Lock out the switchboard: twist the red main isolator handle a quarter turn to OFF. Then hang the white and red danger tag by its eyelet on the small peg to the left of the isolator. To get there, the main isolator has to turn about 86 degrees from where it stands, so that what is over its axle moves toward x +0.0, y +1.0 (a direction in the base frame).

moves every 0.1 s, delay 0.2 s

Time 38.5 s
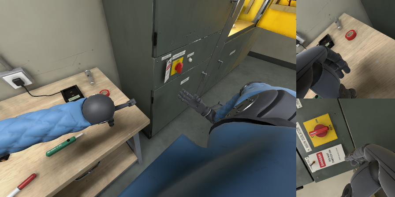C546 R562619375431428510462547580096t517487622i529606623m506607625r482607621e599571326 L459601317500600500561500421034t517479623i526428625m506428625r485427621e406551256

hold
hold
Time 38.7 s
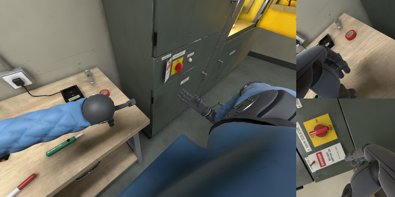C546 R562619375431428510462547580096t517487622i529606623m506607625r482607621e599571326 L459601317500600500561500421034t517479623i526428625m506428625r485427621e406551256

hold
hold
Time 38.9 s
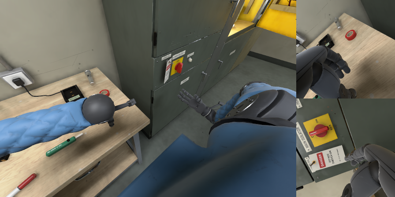C546 R562619375431428510462547580096t517487622i529606623m506607625r482607621e599571326 L459601317500600500561500421034t517479623i526428625m506428625r485427621e406551256

hold
hold
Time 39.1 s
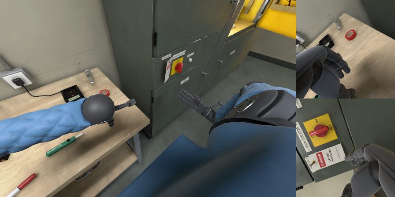C546 R562619375431428510462547580096t517487622i529606623m506607625r482607621e599571326 L459601317500600500561500421034t517479623i526428625m506428625r485427621e406551256

hold
hold
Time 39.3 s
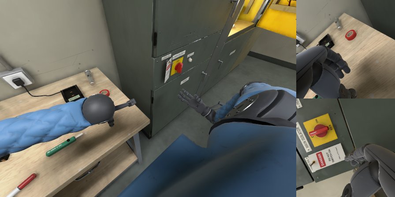C546 R562619375431428510462547580096t517487622i529606623m506607625r482607621e599571326 L459601317500600500561500421034t517479623i526428625m506428625r485427621e406551256

hold
hold
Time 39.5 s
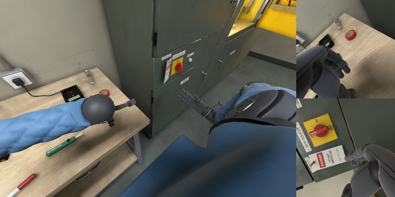C546 R562619375431428510462547580096t517487622i529606623m506607625r482607621e599571326 L459601317500600500561500421034t517479623i526428625m506428625r485427621e406551256

hold
hold
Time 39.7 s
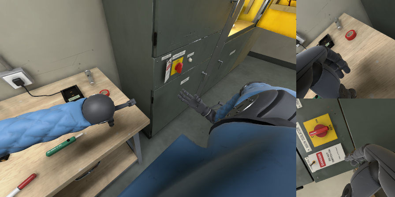C546 R562619375431428510462547580096t517487622i529606623m506607625r482607621e599571326 L459601317500600500561500421034t517479623i526428625m506428625r485427621e406551256

hold
hold
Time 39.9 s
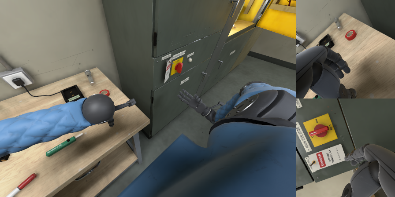C546 R562619375431428510462547580096t517487622i529606623m506607625r482607621e599571326 L459601317500600500561500421034t517479623i526428625m506428625r485427621e406551256

hold
hold
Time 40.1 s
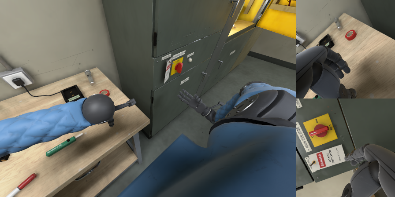C546 R562619375431428510462547580096t517487622i529606623m506607625r482607621e599571326 L459601317500600500561500421034t517479623i526428625m506428625r485427621e406551256

hold
hold
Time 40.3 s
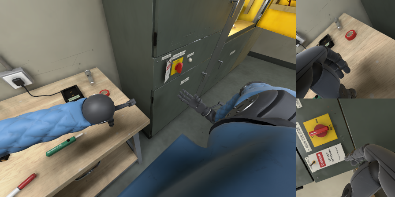C546 R562619375431428510462547580096t517487622i529606623m506607625r482607621e599571326 L459601317500600500561500421034t517479623i526428625m506428625r485427621e406551256

hold
hold
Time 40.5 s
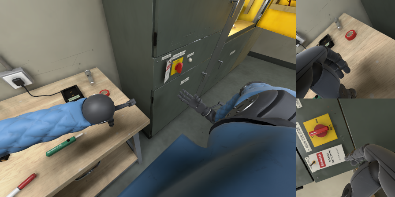C546 R562619375431428510462547580096t517487622i529606623m506607625r482607621e599571326 L459601317500600500561500421034t517479623i526428625m506428625r485427621e406551256

hold
hold
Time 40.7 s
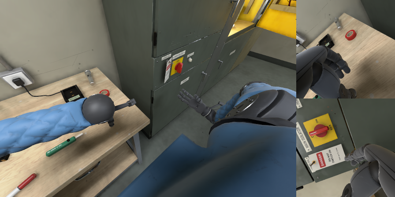C546 R562619375431428510462547580096t517487622i529606623m506607625r482607621e599571326 L459601317500600500561500421034t517479623i526428625m506428625r485427621e406551256

hold
hold
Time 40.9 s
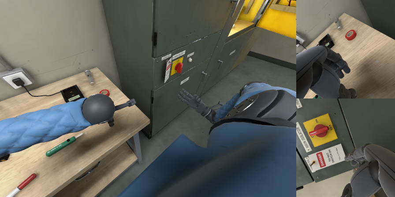C546 R562619375431428510462547580096t517487622i529606623m506607625r482607621e599571326 L459601317500600500561500421034t517479623i526428625m506428625r485427621e406551256

hold
hold
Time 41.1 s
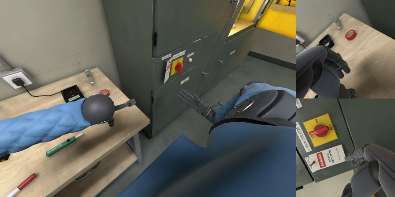C546 R562619375431428510462547580096t517487622i529606623m506607625r482607621e599571326 L459601317500600500561500421034t517479623i526428625m506428625r485427621e406551256

hold
hold
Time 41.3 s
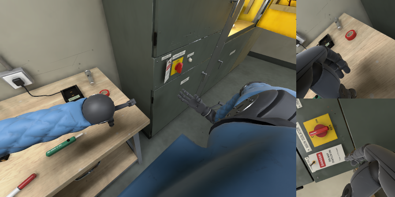C546 R562619375431428510462547580096t517487622i529606623m506607625r482607621e599571326 L459601317500600500561500421034t517479623i526428625m506428625r485427621e406551256

hold
hold
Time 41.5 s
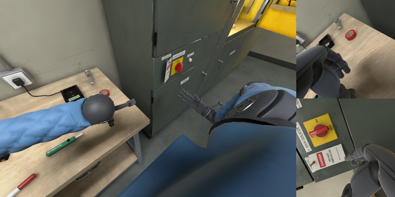C546 R562619375431428510462547580096t517487622i529606623m506607625r482607621e599571326 L459601317500600500561500421034t517479623i526428625m506428625r485427621e406551256

hold
hold
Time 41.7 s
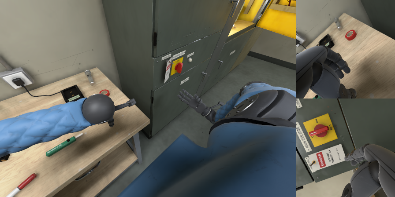C546 R562619375431428510462547580096t517487622i529606623m506607625r482607621e599571326 L459601317500600500561500421034t517479623i526428625m506428625r485427621e406551256

hold
hold
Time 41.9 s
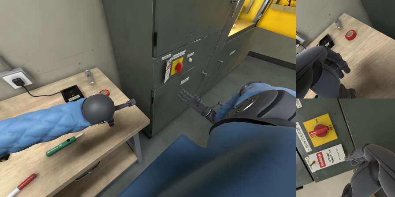C546 R562619375431428510462547580096t517487622i529606623m506607625r482607621e599571326 L459601317500600500561500421034t517479623i526428625m506428625r485427621e406551256

done
